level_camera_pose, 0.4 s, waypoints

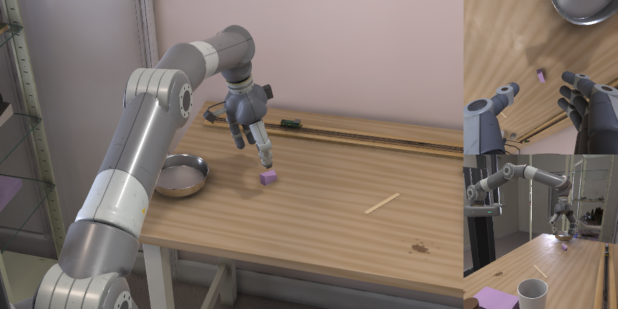R 26 1021 1535, 20 98 7, -32 0 95, 80, tips 0 -55 176, 30 48 178, 0 48 178, -30 49 178. Camera 1131, -2 56 83, 100 4 0
R506755634520598507468500595080t500500500i500500500m500500500r500500500

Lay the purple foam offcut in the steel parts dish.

R510760634501600503433498574075t500505500i500499500
